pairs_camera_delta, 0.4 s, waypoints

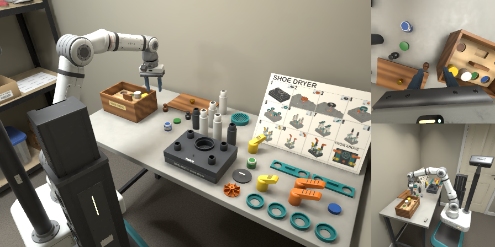R -156 -173 1360, 4 83 56, -98 -6 17, 50. Base. Camera 752, -4 -83 -55

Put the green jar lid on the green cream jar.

position x=+109 y=+117 z=-16 rotation rx=+0.0 ry=+4.9 rz=+3.1 grip=+3 | base forward=+0 left=+0 turn_left=+0.0
